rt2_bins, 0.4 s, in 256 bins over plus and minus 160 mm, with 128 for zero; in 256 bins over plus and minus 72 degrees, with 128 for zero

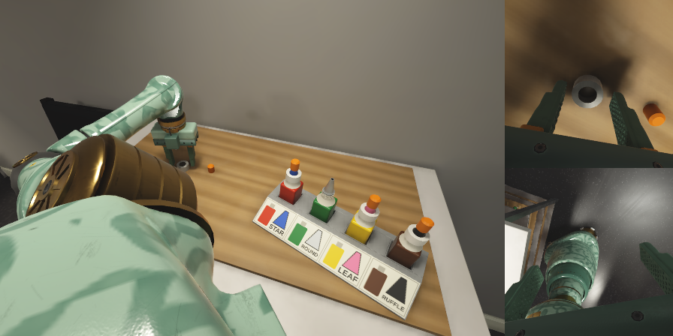R 366 -319 267, 0 1 -100, -22 -98 -1, 110. L 171 650 39, -1 0 -100, 89 -46 -1, 50. Base. Head 63 42. Camera 112 75 498, 33 66 -67, 89 -45 0

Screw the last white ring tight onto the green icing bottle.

0 128 128 128 128 128 128 0 128 128 120 128 128 128 138 128 128 128 128 128
